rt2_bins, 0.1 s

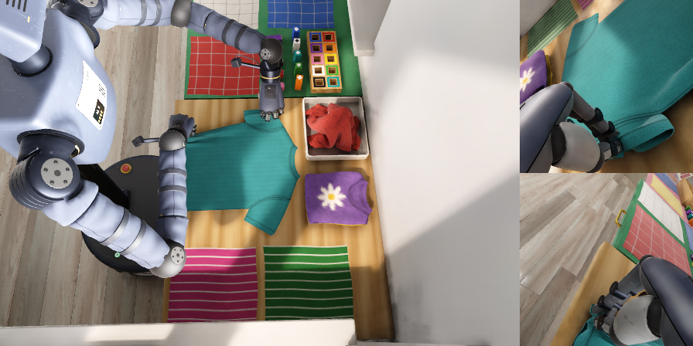R 257 85 786, 0 8 -100, 0 100 8, 0, tips 13 38 125, 21 49 125, 5 51 126, -13 47 121, -28 49 109. L 535 141 811, 0 4 -100, 0 100 4, 0, tips 16 -38 125, 21 -51 126, 7 -49 126, -12 -47 122, -27 -49 109. Base. Camera 488 -534 1985, 2 37 -93, 100 -3 1

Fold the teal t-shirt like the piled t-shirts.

0 128 127 130 130 128 128 255 128 128 128 128 128 128 128 128 128 128 128 128 128 128 128 128 123 133 131 128 128 255 128 128 128 128 128 128 128 128 128 128 128 128 128 128 128 128 128 128
